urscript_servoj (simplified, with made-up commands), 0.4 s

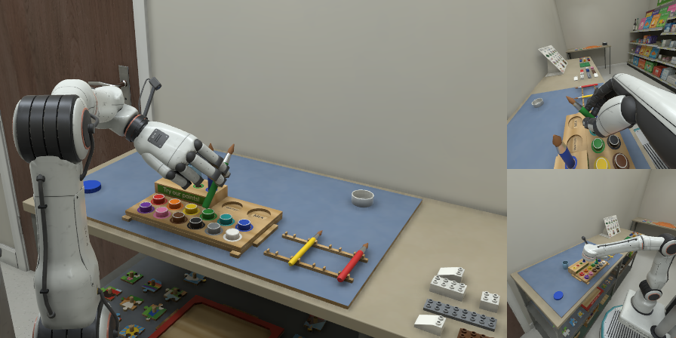R joints -28 1 108 -97 122 126, 532 -25 141, 52 -45 -72, -52 -84 14, 10, tips 22 51 176, 33 83 178, 8 82 178, -14 60 80, -31 60 72. Torso joints 307. Base. Camera -509 -580 677, 84 37 -41, 41 -91 1
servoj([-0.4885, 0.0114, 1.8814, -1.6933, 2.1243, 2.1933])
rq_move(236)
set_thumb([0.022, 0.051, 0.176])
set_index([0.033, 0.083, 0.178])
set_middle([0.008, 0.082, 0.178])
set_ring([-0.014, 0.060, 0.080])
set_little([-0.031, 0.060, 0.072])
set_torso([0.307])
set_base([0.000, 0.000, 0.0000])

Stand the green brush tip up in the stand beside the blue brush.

servoj([-0.6056, 0.1372, 1.8277, -1.8852, 2.3120, 2.4117])
rq_move(255)
set_thumb([0.023, 0.068, 0.171])
set_index([0.032, 0.075, 0.175])
set_middle([0.008, 0.074, 0.174])
set_ring([-0.014, 0.061, 0.079])
set_little([-0.030, 0.059, 0.072])
set_base([0.000, 0.000, 0.0001])
